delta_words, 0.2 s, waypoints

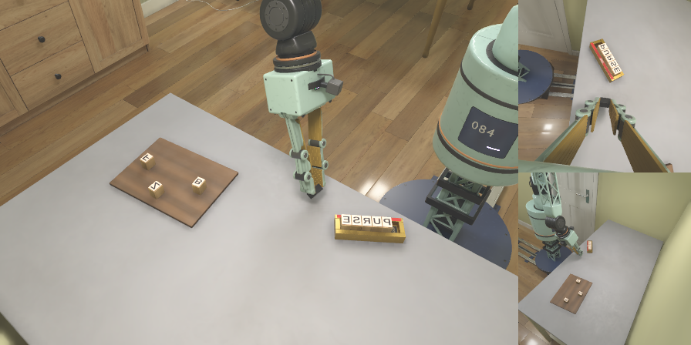R 99 672 591, 15 91 -38, -67 -19 -72, 25. Base. Camera 730, -2 74 67, 100 2 0

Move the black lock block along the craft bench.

R right 6 near 2 tipaway 13 ccw 1 tipleft 16 close 13 B499500500
